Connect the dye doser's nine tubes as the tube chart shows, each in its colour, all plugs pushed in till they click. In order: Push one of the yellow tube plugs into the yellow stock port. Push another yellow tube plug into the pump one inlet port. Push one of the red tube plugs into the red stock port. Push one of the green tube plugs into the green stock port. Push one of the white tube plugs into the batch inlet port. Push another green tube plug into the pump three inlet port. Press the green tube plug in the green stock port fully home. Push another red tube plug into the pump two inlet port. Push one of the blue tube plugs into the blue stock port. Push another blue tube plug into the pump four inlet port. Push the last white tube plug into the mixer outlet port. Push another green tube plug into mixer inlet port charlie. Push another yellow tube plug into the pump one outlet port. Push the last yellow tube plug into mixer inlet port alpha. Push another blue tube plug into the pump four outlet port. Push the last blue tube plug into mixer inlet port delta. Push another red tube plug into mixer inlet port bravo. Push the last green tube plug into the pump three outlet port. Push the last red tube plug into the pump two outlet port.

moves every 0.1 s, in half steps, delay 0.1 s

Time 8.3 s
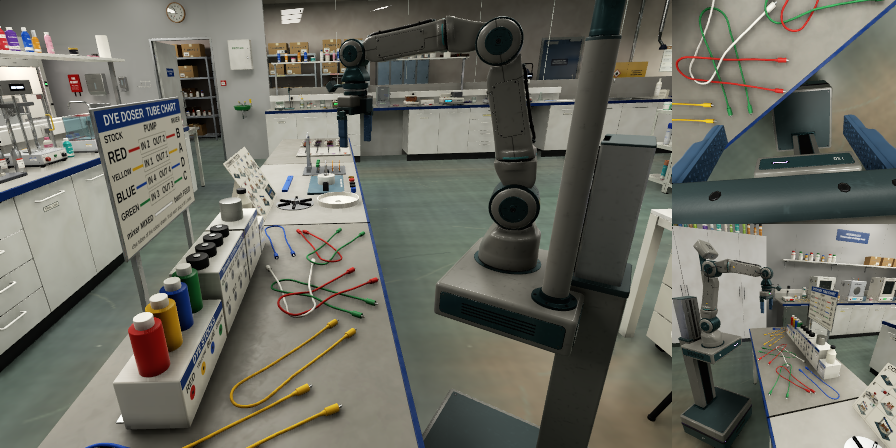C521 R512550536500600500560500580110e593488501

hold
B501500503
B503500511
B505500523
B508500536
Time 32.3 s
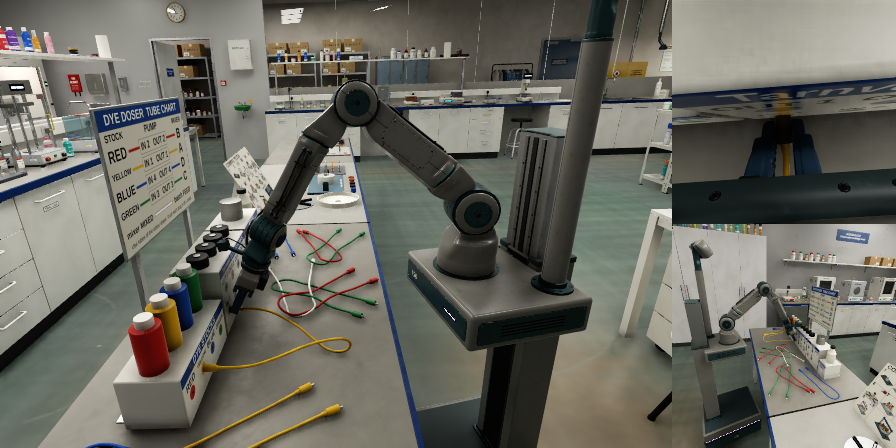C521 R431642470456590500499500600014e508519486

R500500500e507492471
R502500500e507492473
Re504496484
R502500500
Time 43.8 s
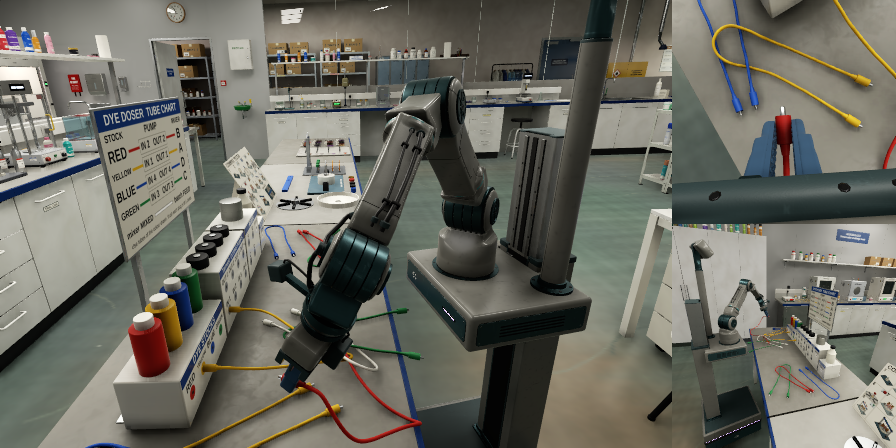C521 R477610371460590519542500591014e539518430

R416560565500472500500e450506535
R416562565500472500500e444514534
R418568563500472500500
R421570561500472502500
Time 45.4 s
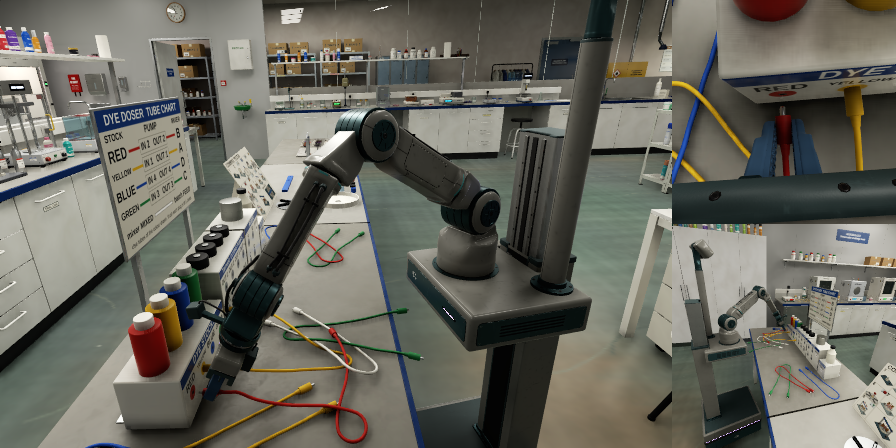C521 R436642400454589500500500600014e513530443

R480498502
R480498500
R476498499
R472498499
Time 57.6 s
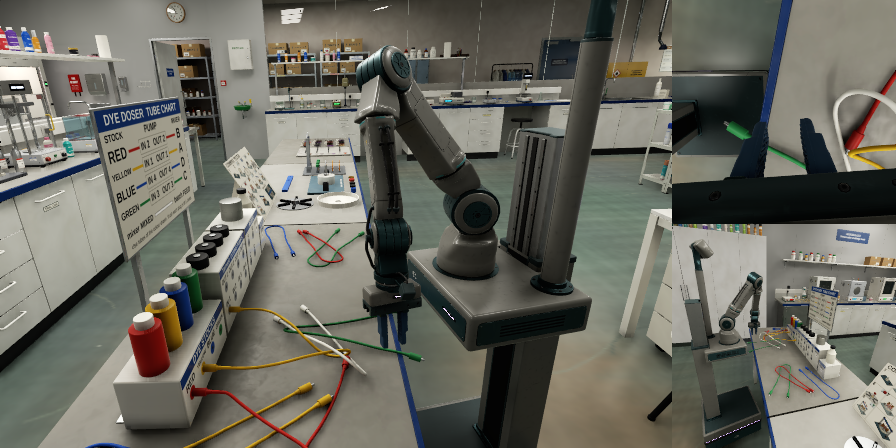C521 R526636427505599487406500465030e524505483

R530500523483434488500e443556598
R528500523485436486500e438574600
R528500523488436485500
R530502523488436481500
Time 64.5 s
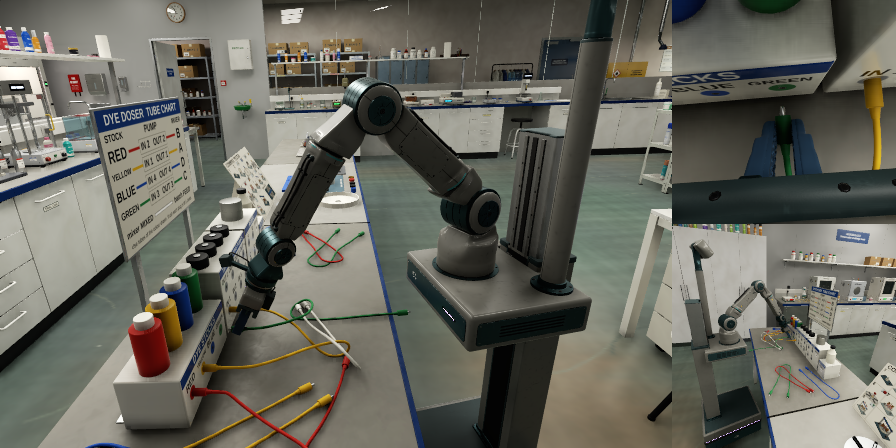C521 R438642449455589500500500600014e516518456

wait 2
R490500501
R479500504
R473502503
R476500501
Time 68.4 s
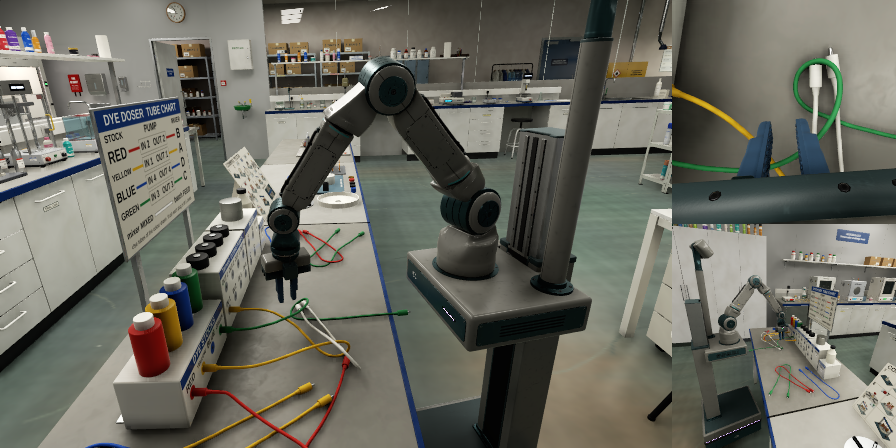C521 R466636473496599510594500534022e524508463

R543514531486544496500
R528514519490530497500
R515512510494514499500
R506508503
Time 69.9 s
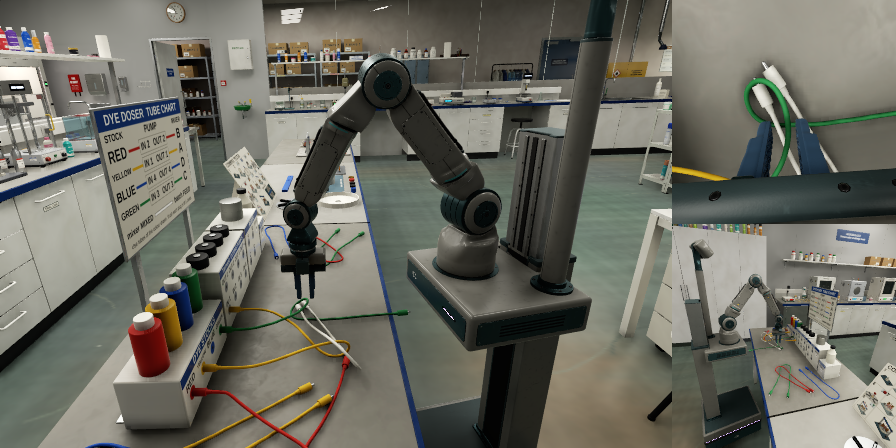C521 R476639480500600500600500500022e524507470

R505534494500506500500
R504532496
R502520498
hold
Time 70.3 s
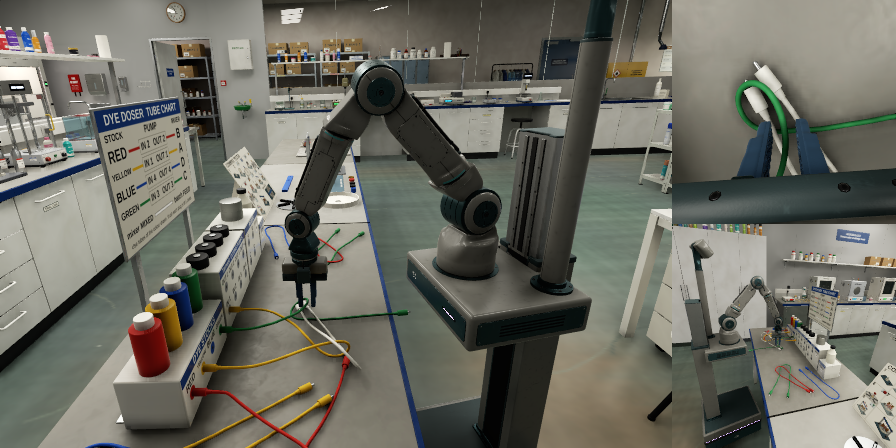C521 R477645479500600500600500497022e520510470

hold
R500498500500500500478
hold
hold
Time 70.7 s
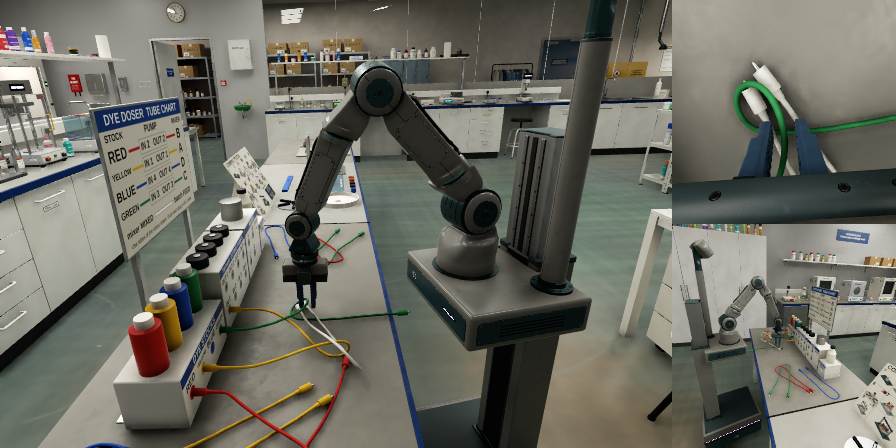C521 R477646479500600500600500496006e519510470

hold
hold
hold
R485498504500496500500
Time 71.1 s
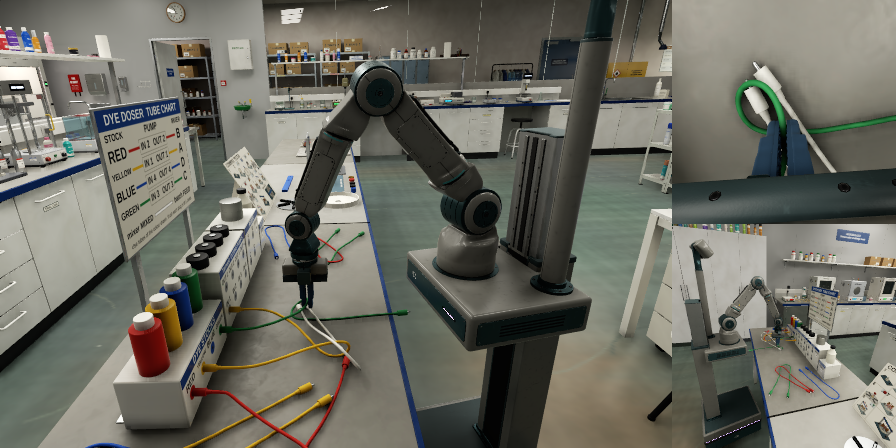C521 R477646479500600500600500497005e520510470

R469496509500488500500
R450494514500470500500
R438494517500452500500
R429498518500442500500
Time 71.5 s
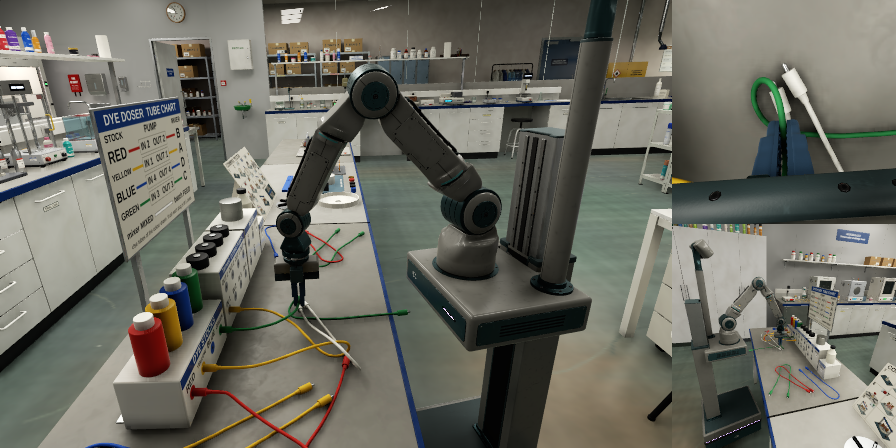C521 R469645481500600500599500511005e518511471

R429502518500442500500
R440506515500450500500
R452508513500460502500
R469508509500474502500
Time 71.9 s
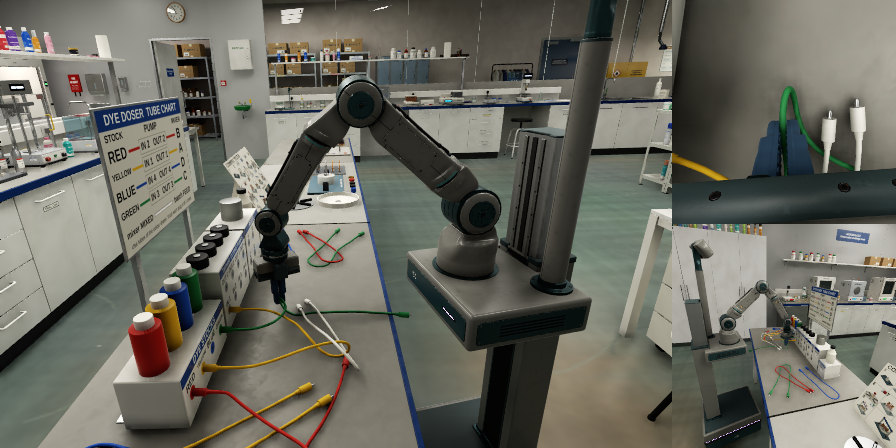C521 R457645484501600500588499547005e511517476

R479506506500488502519
R490504503500496500500
hold
hold
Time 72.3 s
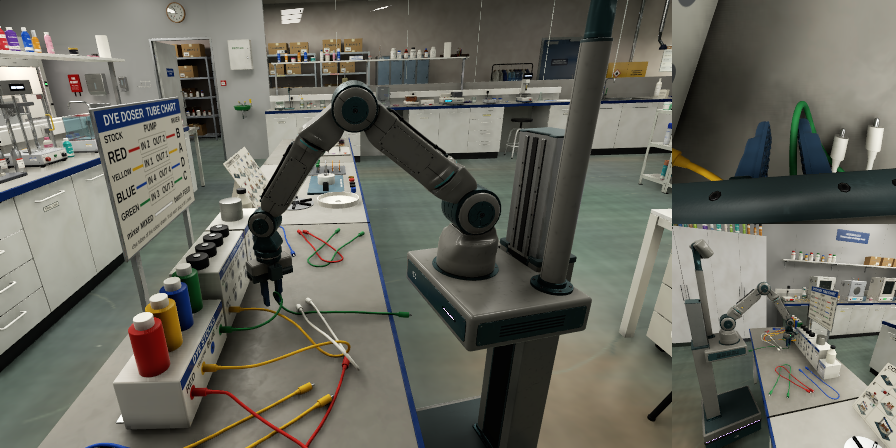C521 R453646485500600500584500555024e509519478

R500494500500500500504
R500476500
R500458500
R500466500
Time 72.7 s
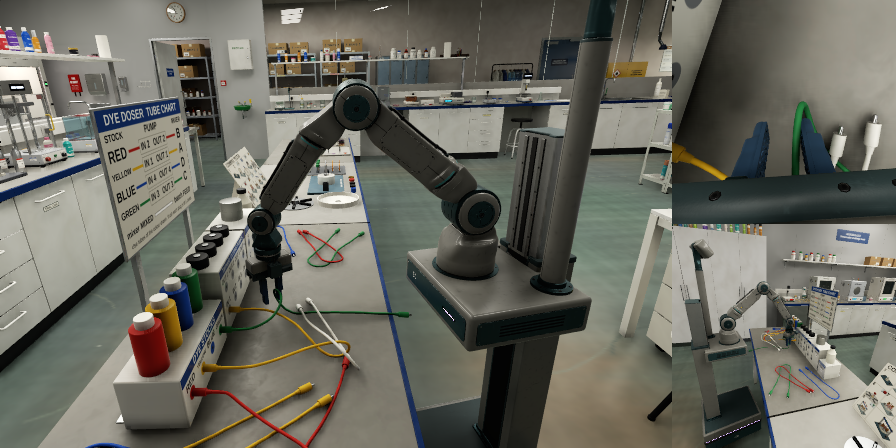C521 R453643485500600500584500555028e509518478

R500486500
hold
hold
hold
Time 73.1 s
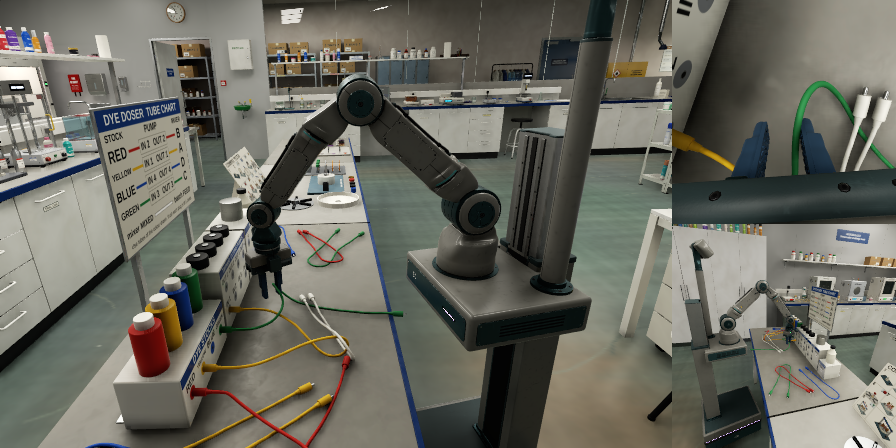C521 R453640485500600500584500555028e512516478

hold
hold
R500500500500500500536
hold
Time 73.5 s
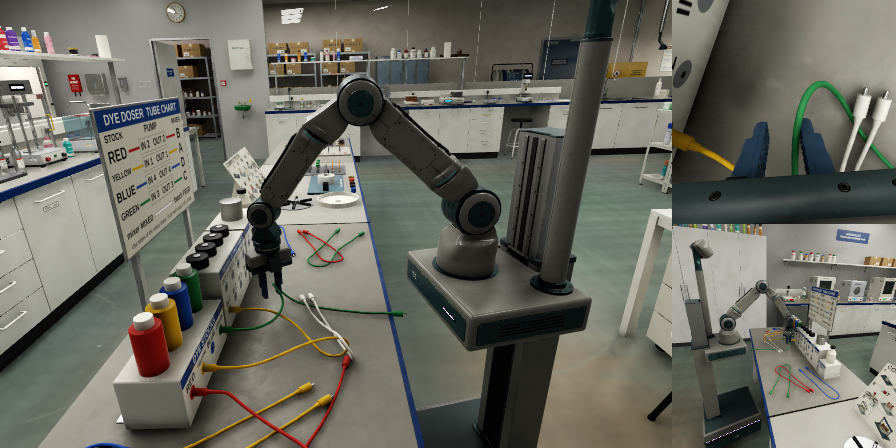C521 R453640485500600500584500555028e511516478

hold
hold
hold
hold
R500514500500512500500
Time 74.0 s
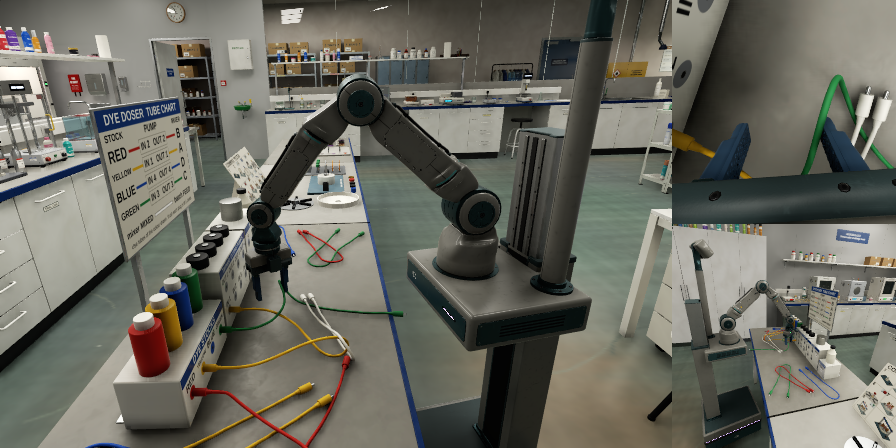C521 R453640485500600500584500555064e511516478

R502530502500526500500
R502546502500540500500
R504550502500548500500
R514544502500550500500
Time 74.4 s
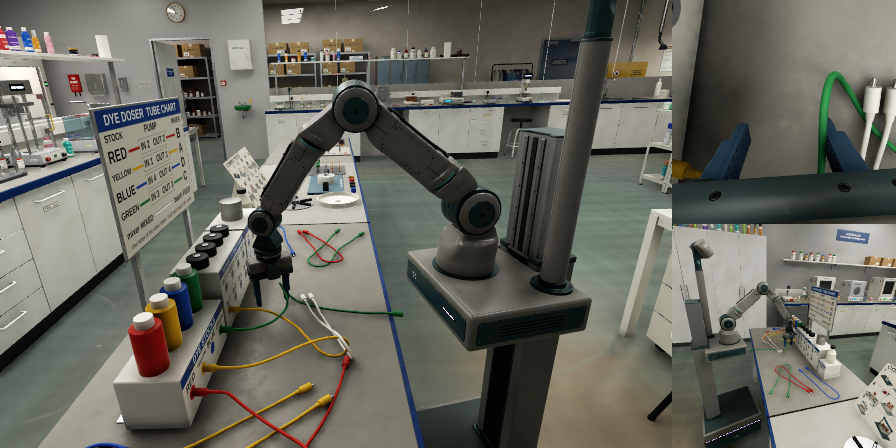C521 R453647486500600500593500537064e509519477

R524534499500548500510
R541518491500538502500
R552508482500526502512
R561502477500516500500
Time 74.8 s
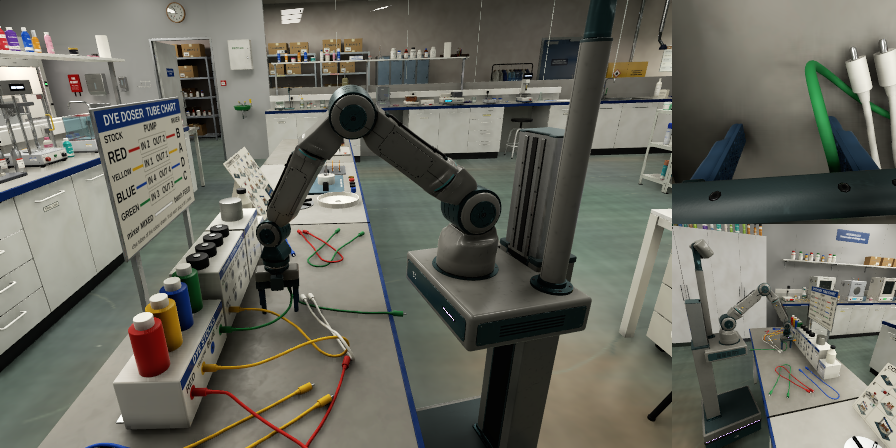C521 R459653485500600500600500507086e507522473

R564500471500512500510
R566500467
R564498465500502500504
R562500469
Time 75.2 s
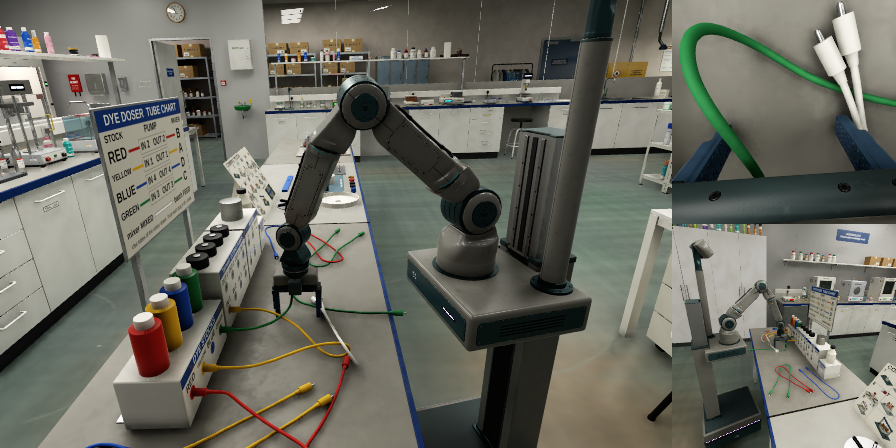C521 R472653479499600500600501500100e512517470

R556500472
R538496482
R519486490
R504456498
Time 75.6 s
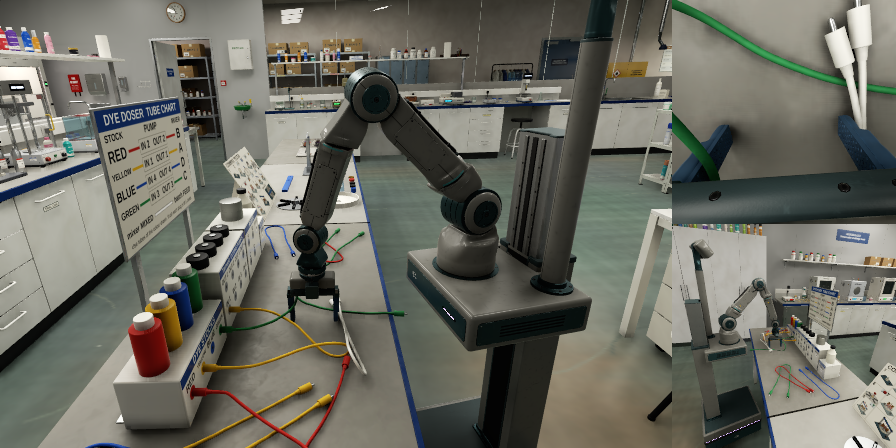C521 R481652474499600500600501500100e517513467

R498424502
R497402510
R504402521502500498480
R523430547514500500500e564460501
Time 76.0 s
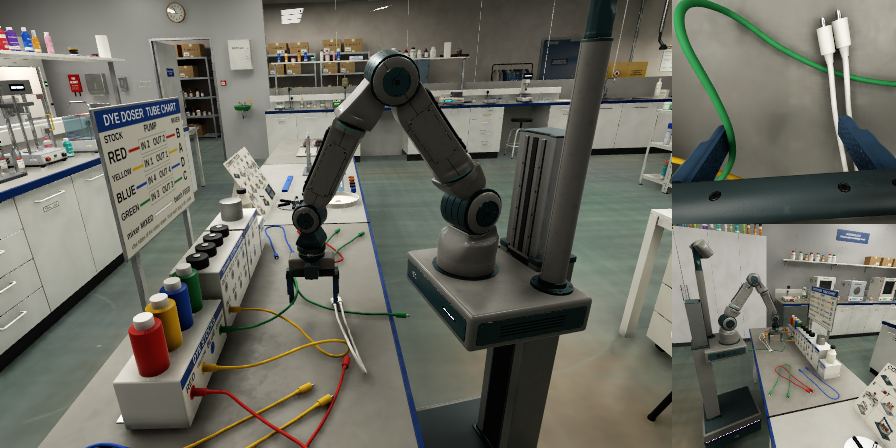C521 R481637475499600500600501500098e527505467

R544464569530500499460e551478480
R560496589542500499460
R566512596548500499479
R559526587546500499500
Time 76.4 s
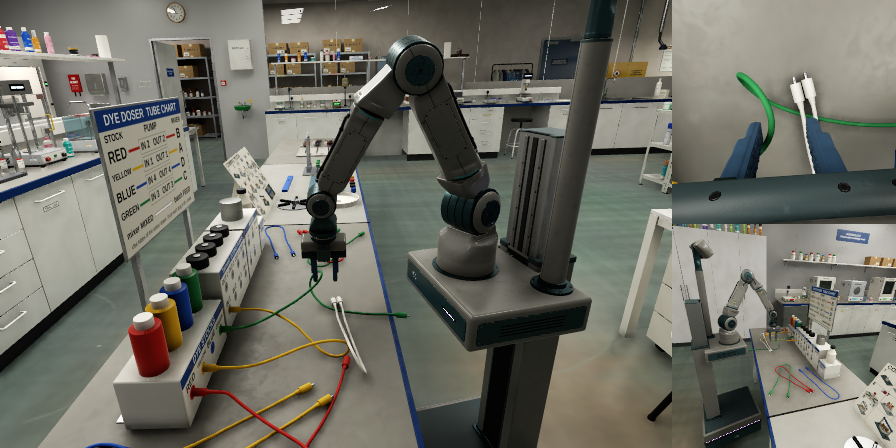C521 R490630489500598521600500500030e538500464

R546534570540500501500
R531538546528500499500
R517534524516500500500
R505520509508500501500
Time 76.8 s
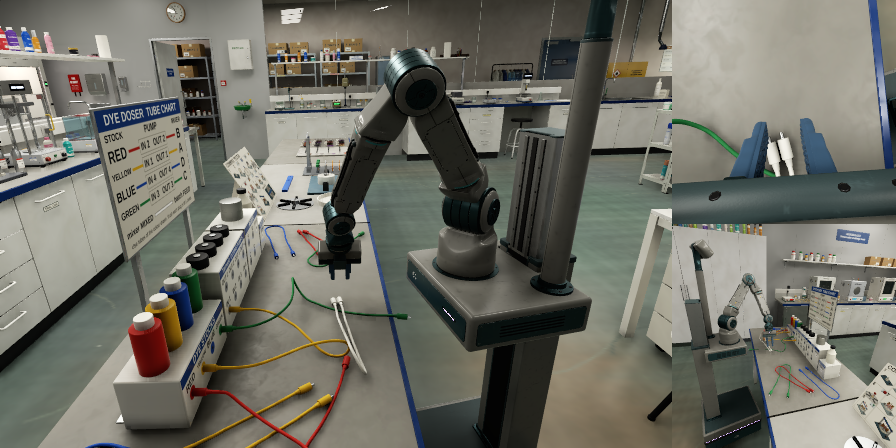C521 R499637501500590543600500500030e535507448

hold
hold
R497506488500494500500
R495510473500488500500
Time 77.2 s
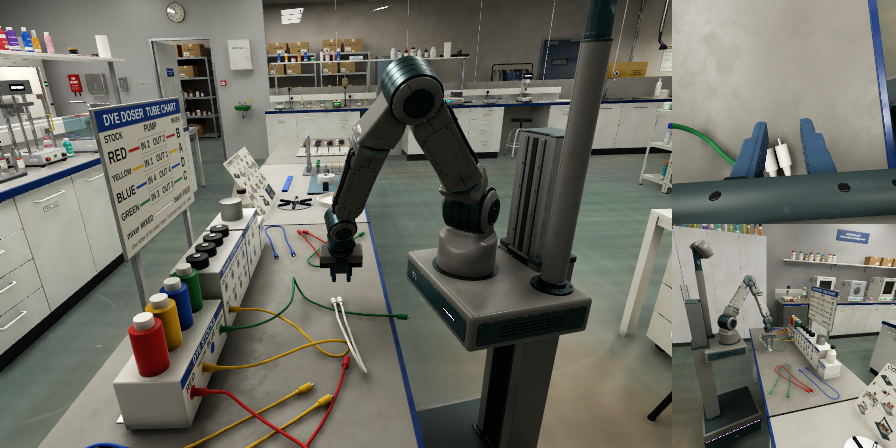C521 R499638502499589545600501500030e533511444

R494514461500484498500
R494514461500484500500
R494514467500486500500
R499510478500490500500
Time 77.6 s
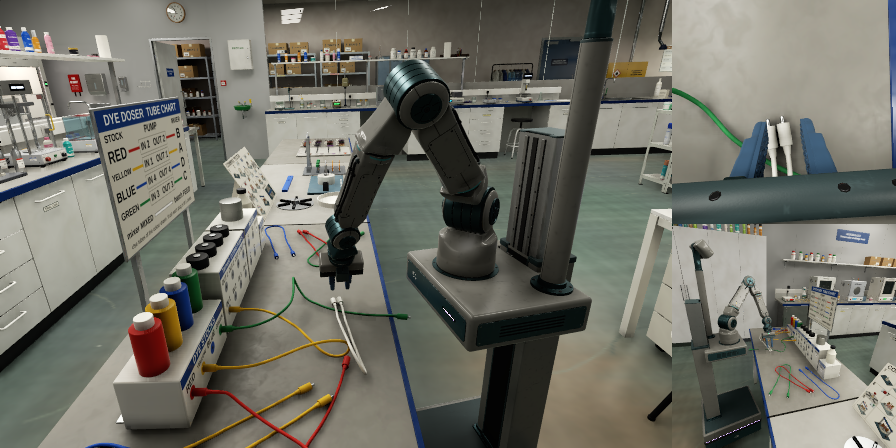C521 R498641495495589545599500511030e535512440

R499504490
hold
hold
R509512489498496500495
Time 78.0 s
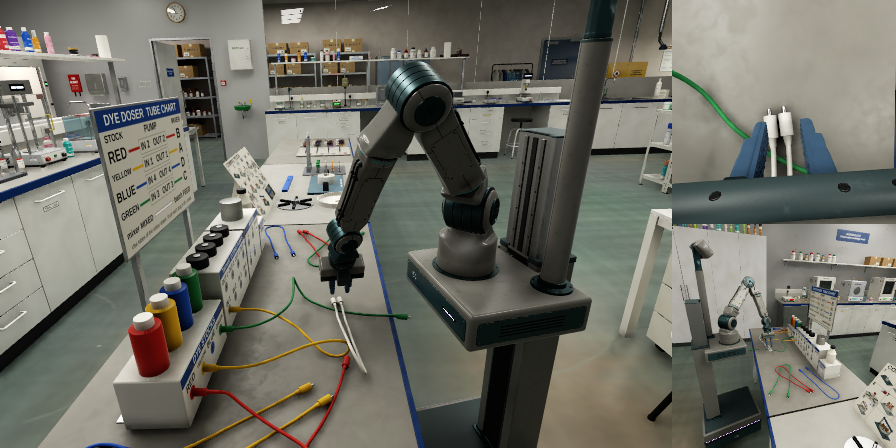C521 R498642493494589545599500514030e535513438

R519524478494494499500
R521530476494492499500
R514526483496494500500
R507518491
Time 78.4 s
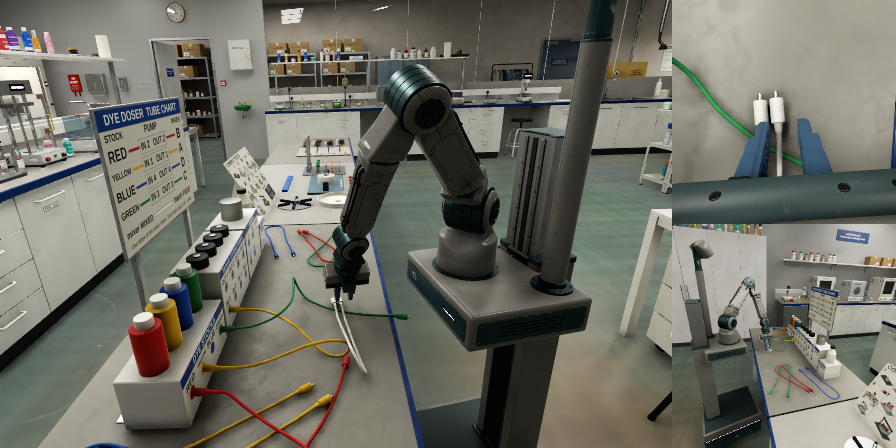C521 R501647489492590542598500518025e535514437

R502512496
R500514500498500500500
R498516500
R486512498
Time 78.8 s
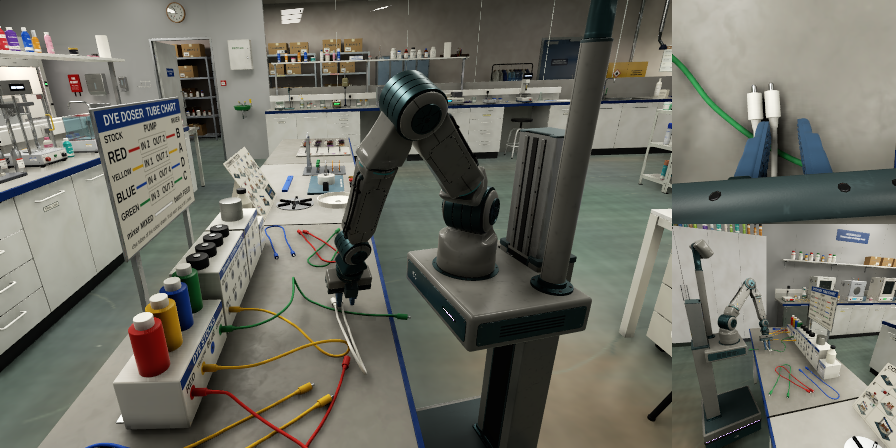C521 R501650488492591541598500519025e533517436

R478508500
R485506508
R498506518
R503506528
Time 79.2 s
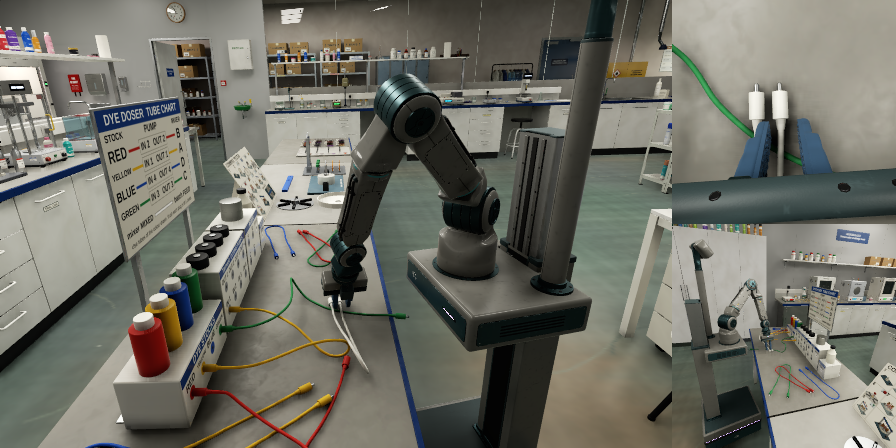C521 R499651489492591541598500519025e530518436

R500502532
R497500524
hold
hold
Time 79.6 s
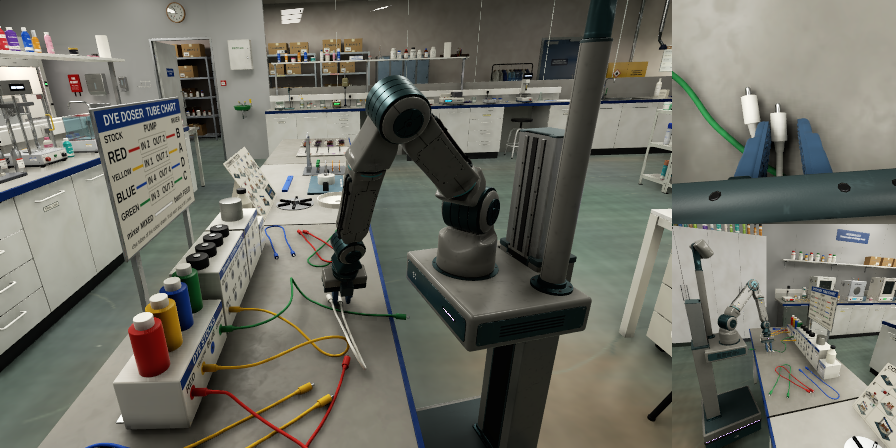C521 R499652494492591541598500519025e527519439

R500500500500500500475
hold
hold
hold
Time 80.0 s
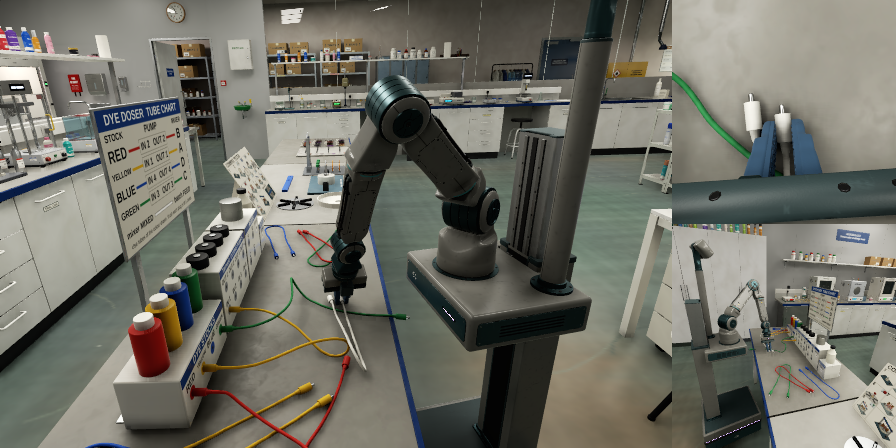C521 R499652494492591541598500519014e526519440

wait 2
R499486508500498500500
R500468522500496500500
R498444554500490500500
R497430582502484500500
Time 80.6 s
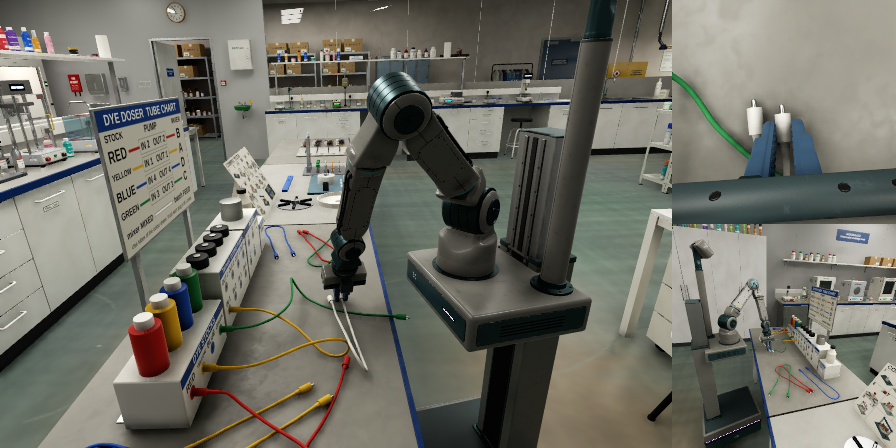C521 R499649496491591541598500520014e528516441

R497424600502480500500
R496424606502478500500
R496426608502478500500
R496428608502478500500
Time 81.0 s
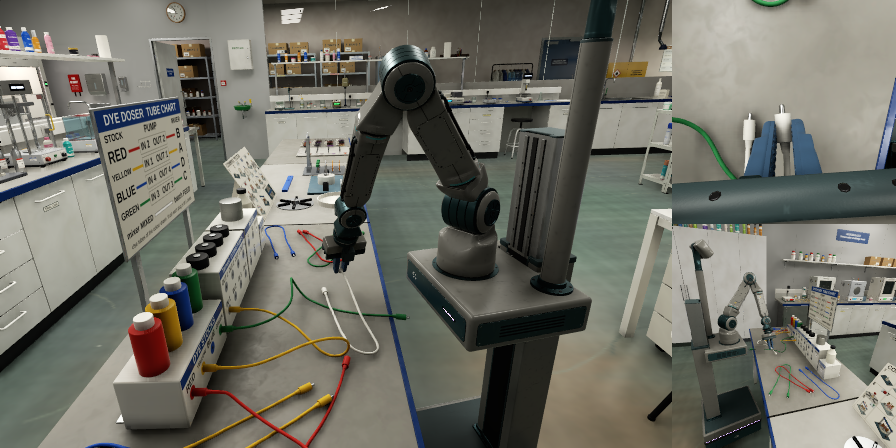C521 R498634514486591540594500533014e534504458

R496428608502478500500
R496428608502476500500
R496432606502478500500
R496434604500480502500e563476586
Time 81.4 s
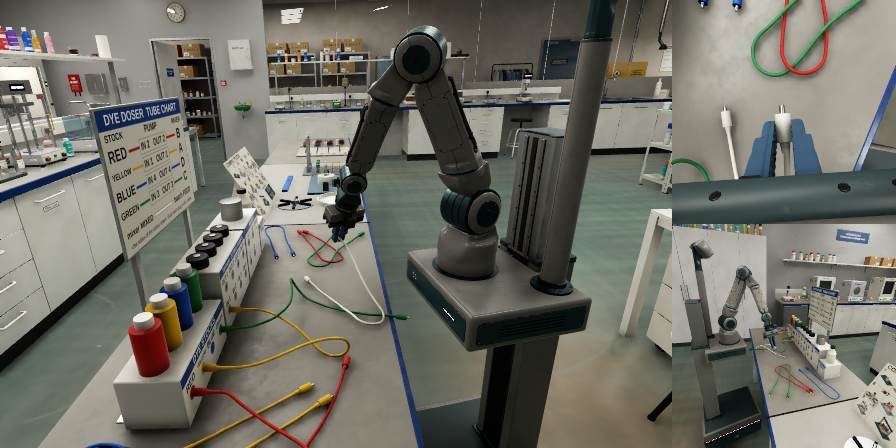C521 R497620536480590537588500548014e545493480

R495438598500480502500e551486564
R495440594502480500500e539492551
R495442596502480498500e529496546
R494438602502478500500e521500545
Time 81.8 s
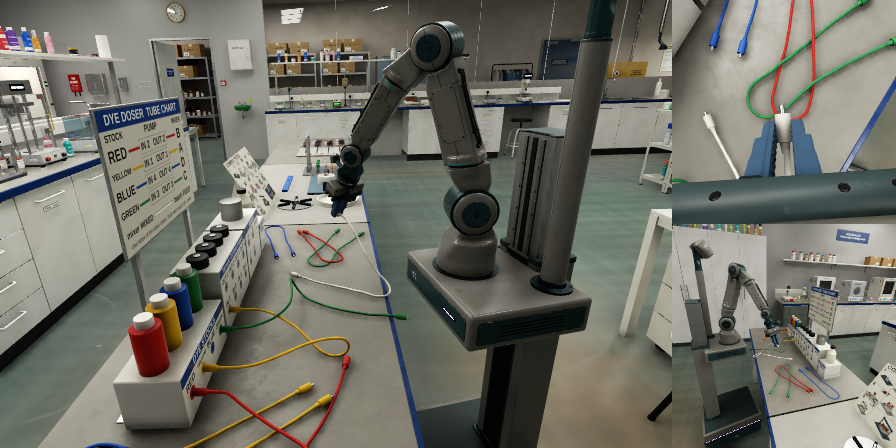C521 R497607556474590534580500560014e556490494

R494434610500476500500
R493434612502476500500
R491436612502476500500
R489438612502476500500
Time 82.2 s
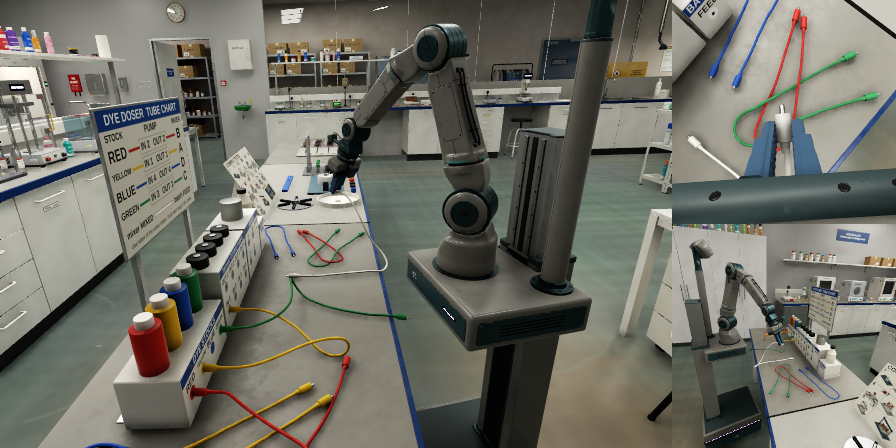C521 R495594578469590530570500572014e559490504

R489438613500476500500
R485442615500476500500
R480452606502478502500
R473470592502482502500
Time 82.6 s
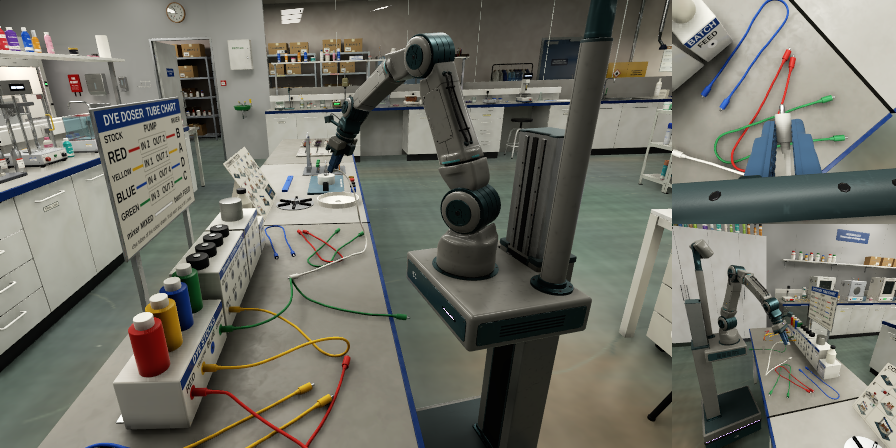C521 R493581601464590524557500582014e555495516

R466494567502486502500
R454526537500486500500
R442556512502484500500
R430582492502480500500
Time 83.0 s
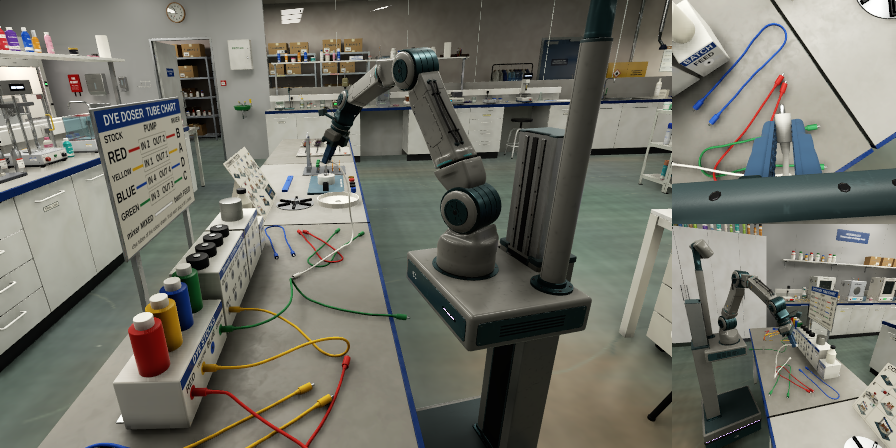C521 R486580615461590520547501588014e549502528

R424596479502478502500
R425602471500478500500
R430604464500476500500
R430604460500476502500
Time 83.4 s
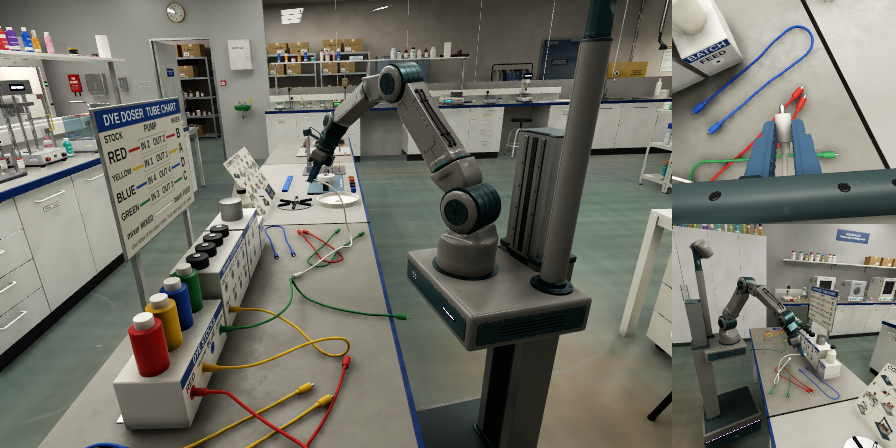C521 R472598612458590515533500594014e541510536

R430604458500476502500
R430602458500478500500
R429600456502478500500
R427598455502476502500
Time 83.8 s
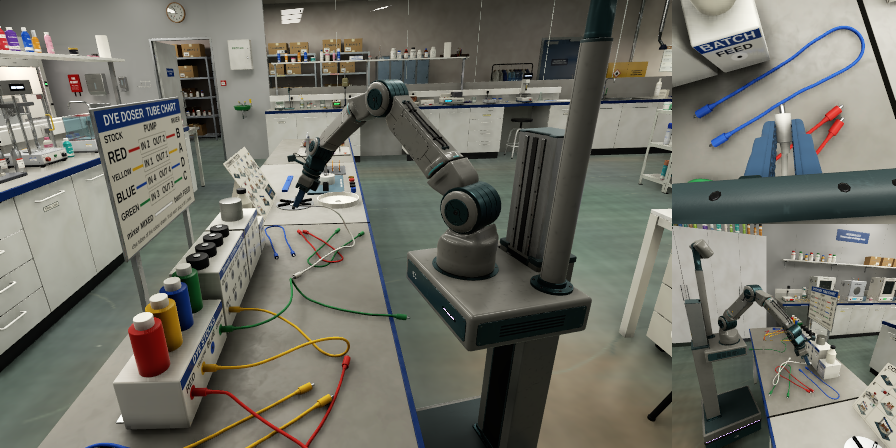C521 R457619604456590507517500599014e533521543

R428590462500478502500
R433574470500484500500
R444550478500490500500
R463526488
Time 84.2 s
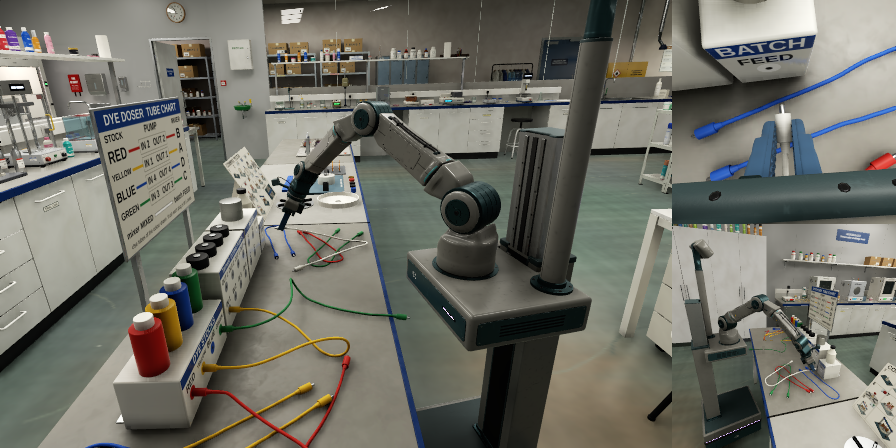C521 R443638596455589501502500600014e523535547

R482510496
hold
hold
R500498500
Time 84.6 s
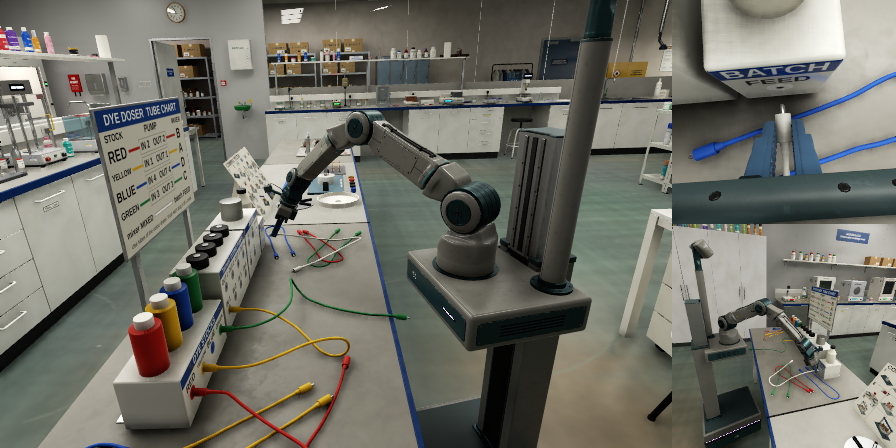C521 R438642595455589500500500600014e520539547

hold
R500500500
hold
R496502500
R484504500500498500500
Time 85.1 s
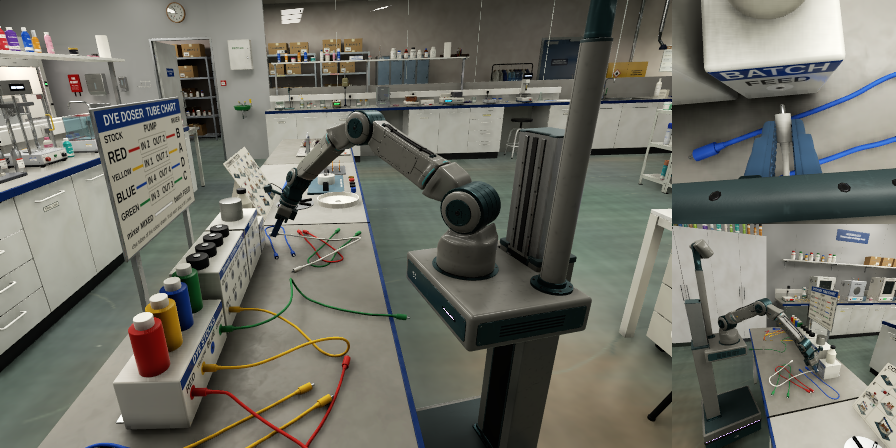C521 R438641595455589500500500600014e520539547

R474504499
R472502499
R476500499
R482500500
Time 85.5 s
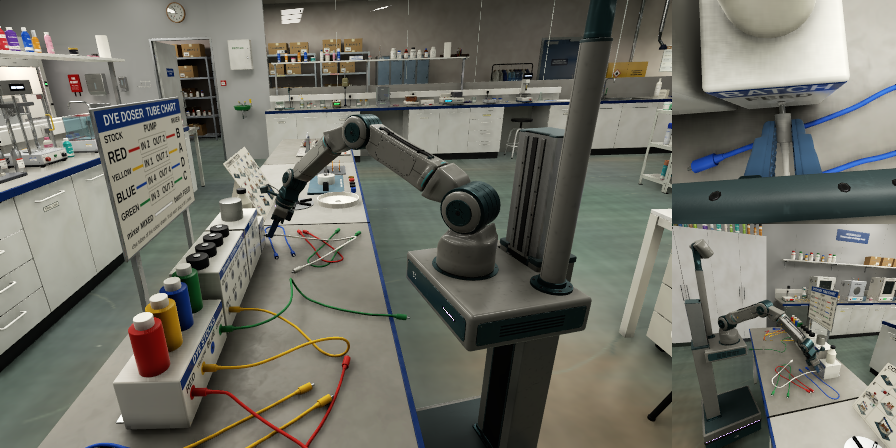C521 R433642595455589499499500600014e517543547

R478500500
R472500501
R468500500
hold
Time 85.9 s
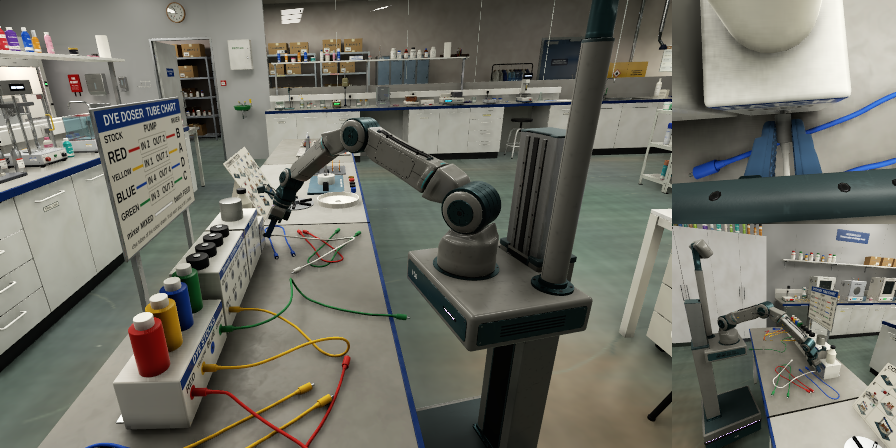C521 R431642595456590499499501600014e515545546

R480500500
R492500501
R498500500
R498500500
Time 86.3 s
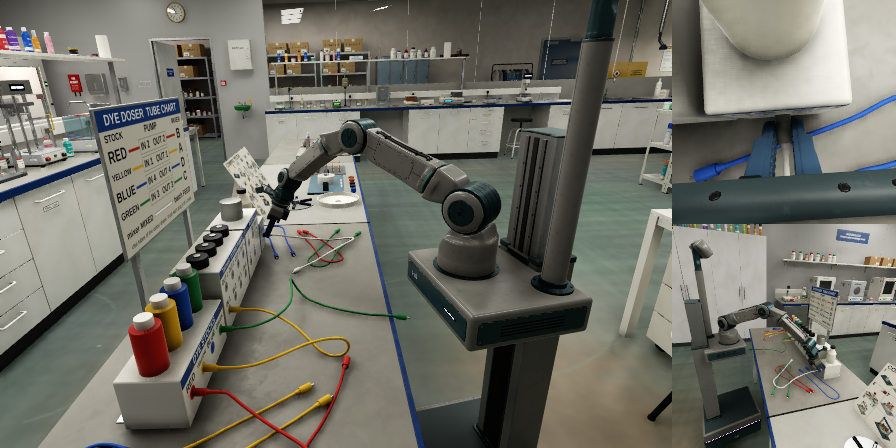C521 R431642595457590499499501600014e515545546

hold
R498500500
hold
R498500500500500502514
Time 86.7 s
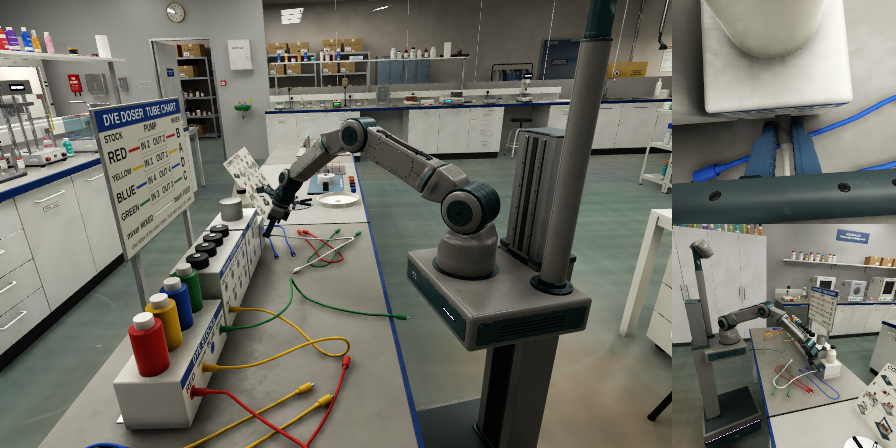C521 R431642595455590500500500600014e515544546

hold
hold
hold
R502490500
R504472500
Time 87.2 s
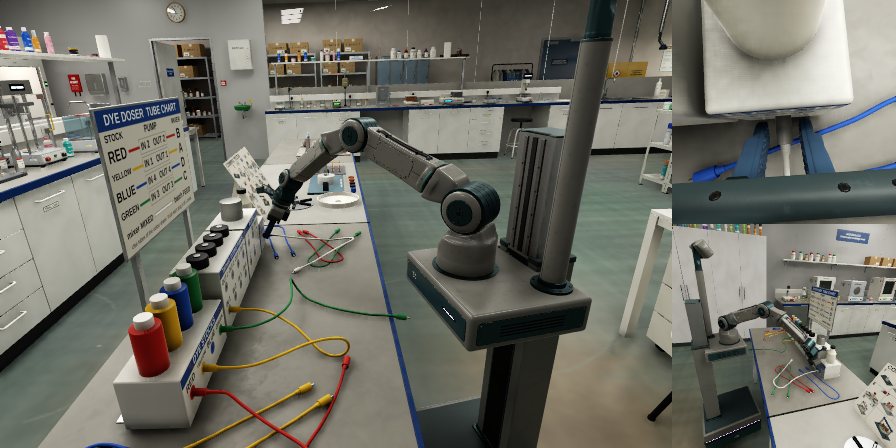C521 R431642595455589500500500600028e516544546

R513460495500496500503
R527468479498488500500
R543482457496474500500
R564494431494454497500
